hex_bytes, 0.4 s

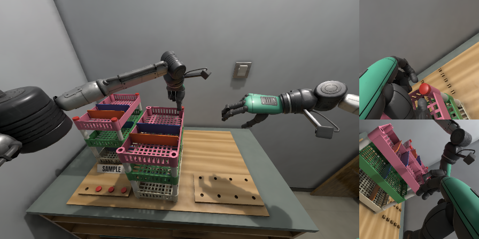R 200 246 355, -34 84 41, -91 -41 8, 70, tips 15 4 124, 23 89 125, 6 89 125, -10 41 66, -21 39 59. L 2 258 483, 0 100 0, -5 0 -100, 19, tips 17 -23 107, 17 -70 108, 7 -44 73, -10 -40 65, -21 -38 59. Base. Camera 1442, 0 56 83, 100 0 0

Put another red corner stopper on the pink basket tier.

80080080080080080045180080080080080080080080080080080080080080080048AA7D704800800800CCF8008008008008008008007FC80F800800800800800800800800800
